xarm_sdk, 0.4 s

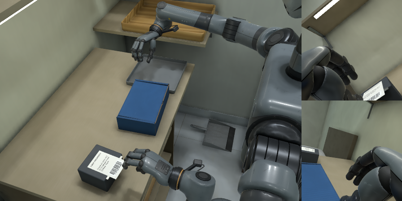R 624 -308 161, -10 61 -79, 48 72 49, 30, tips 17 23 124, 26 70 125, 6 70 125, -15 71 121. L 423 190 134, 78 0 -63, -63 2 -78, 28, tips 17 -25 123, 26 -69 125, 6 -69 124, -15 -70 121. Base. Camera 145 615 880, 32 -65 -68, -91 -41 -4
right.set_servo_cartesian([623.5, -308.3, 161.4, 148.0, -21.3, 158.9])
right.set_gripper_position(269)
right.move_thumb(17.0, 23.0, 123.7)
right.move_index(25.6, 69.7, 124.7)
right.move_middle(5.6, 70.0, 124.6)
right.move_ring(-14.7, 70.6, 121.3)
left.set_servo_cartesian([423.1, 190.2, 134.1, -128.7, 0.9, -91.0])
left.set_gripper_position(248)
left.move_thumb(16.8, -24.6, 123.4)
left.move_index(25.5, -68.9, 124.5)
left.move_middle(5.6, -69.3, 124.3)
left.move_ring(-14.6, -69.6, 120.9)
base.move(0.0, 0.0, 0.0)

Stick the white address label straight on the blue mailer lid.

right.set_servo_cartesian([623.9, -308.0, 161.1, 148.0, -21.3, 158.9])
right.set_gripper_position(268)
right.move_index(25.7, 69.7, 124.8)
right.move_ring(-15.1, 70.5, 121.3)
left.set_servo_cartesian([458.9, 188.3, 78.4, -128.7, 0.4, -90.9])
left.set_gripper_position(249)
left.move_thumb(16.9, -24.8, 123.3)
left.move_index(25.4, -69.0, 124.5)
left.move_ring(-14.9, -69.7, 121.0)
